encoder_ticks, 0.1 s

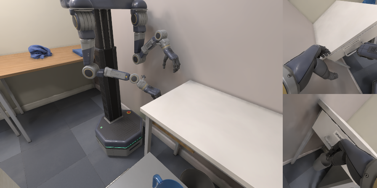R joints 1 1 -43 77 -21 -26 27, 437 73 745, 27 15 -95, 82 48 31, 0, tips 15 41 124, 21 51 126, 4 49 125, -12 50 122, -28 52 110. L joints -2 4 5 127 1 -94 -2, 411 204 952, 0 0 -100, -100 0 0, 78, tips 15 0 124, 21 -93 125, 4 -93 125, -13 -94 122, -27 -95 107. Torso joints 628. Base. Camera 942 -556 1313, -62 57 -54, 67 74 1
2063,2064,1556,2930,1806,1753,2353,0,15,41,124,21,51,126,4,49,125,-12,50,122,-28,52,110,2024,2095,2103,3489,2065,982,2022,78,15,0,124,21,-93,125,4,-93,125,-13,-94,122,-27,-95,107,628,0,0,2048

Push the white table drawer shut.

2064,2064,1557,2930,1809,1753,2350,0,15,45,123,21,48,124,4,49,125,-12,51,122,-28,52,110,2024,2096,2103,3488,2065,982,2022,78,15,0,124,21,-94,125,4,-93,125,-13,-93,122,-28,-96,107,628,0,0,2048
